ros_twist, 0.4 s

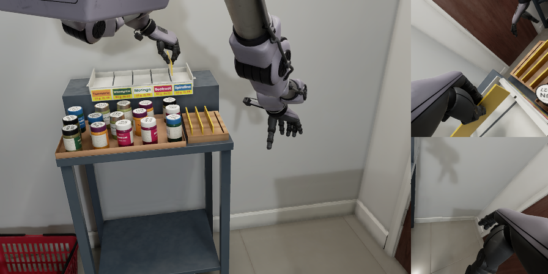R 620 -65 809, 0 0 -100, 100 0 0, 96, tips 15 -12 123, 26 105 124, 5 106 125, -16 106 122, -40 102 103. L 660 419 988, 26 13 -96, -68 73 -8, 0, tips 15 -41 124, 21 -53 126, 5 -53 125, -12 -42 56, -28 -39 51. Base. Camera -381 -512 1365, 72 53 -45, 59 -81 -2

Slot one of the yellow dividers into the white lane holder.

right_twist: {linear: {x: 0.000, y: 0.000, z: 0.000}, angular: {x: 0.00, y: 0.00, z: 0.00}}
right_gripper: {position: 0.096}
right_thumb: {thumb_x: 0.000, thumb_y: 0.000, thumb_z: 0.000}
right_index: {index_x: 0.000, index_y: 0.000, index_z: 0.000}
right_middle: {middle_x: 0.000, middle_y: 0.000, middle_z: 0.000}
right_ring: {ring_x: 0.000, ring_y: 0.000, ring_z: 0.000}
right_little: {little_x: 0.000, little_y: 0.000, little_z: 0.000}
left_twist: {linear: {x: 0.000, y: 0.004, z: -0.005}, angular: {x: 0.00, y: 0.00, z: 0.00}}
left_gripper: {position: 0.000}
left_thumb: {thumb_x: 0.000, thumb_y: 0.000, thumb_z: 0.000}
left_index: {index_x: 0.000, index_y: 0.000, index_z: 0.000}
left_middle: {middle_x: 0.000, middle_y: 0.000, middle_z: 0.000}
left_ring: {ring_x: 0.000, ring_y: -0.003, ring_z: -0.002}
left_little: {little_x: -0.001, little_y: -0.003, little_z: -0.002}
cmd_vel: {linear: {x: 0.000, y: 0.000}, angular: {z: 0.000}}
